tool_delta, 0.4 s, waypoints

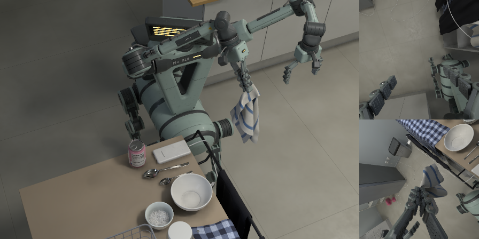R 255 1233 1173, 40 85 -36, -66 53 53, 2. L 497 1387 1371, 0 100 0, -91 0 -41, 116. Camera 2458, 2 77 64, 100 -2 0

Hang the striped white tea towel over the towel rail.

R465536581480500523498 L500500500
